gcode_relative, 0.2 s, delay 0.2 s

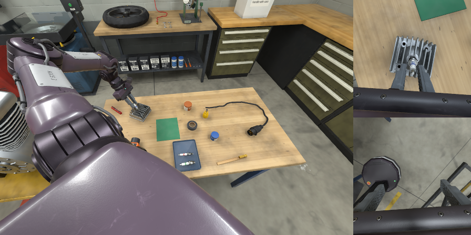R 300 -463 287, 0 0 -100, 0 -100 0, 110. L 326 611 78, 16 -39 -91, -89 -46 5, 22. Base. Head 43 53. Camera 108 52 658, 44 41 -80, 69 -73 0

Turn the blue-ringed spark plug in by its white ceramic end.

T2 G91 G1 X-0.3 Y-0.2 Z-0.1 A-2.0 B9.6 C20.6 S21.9
